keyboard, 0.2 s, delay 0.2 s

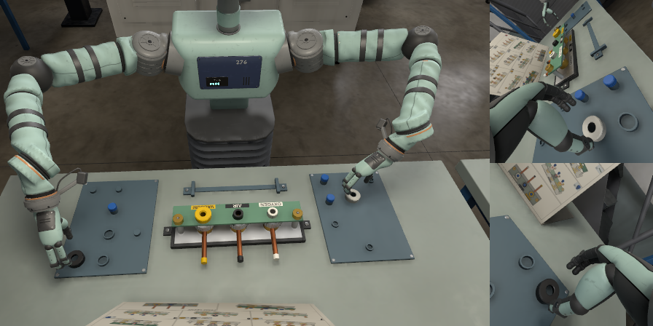R -384 704 350, 0 100 0, 20 0 -98, 53, tips 13 6 104, 20 72 106, 5 73 105. L 317 706 546, 0 100 0, 87 0 50, 54, tips 12 -6 105, 20 -72 105, 5 -73 105. Base. Camera 771, 2 75 66, 100 -2 0

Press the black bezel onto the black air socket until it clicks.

R> x1 L> d1 f17
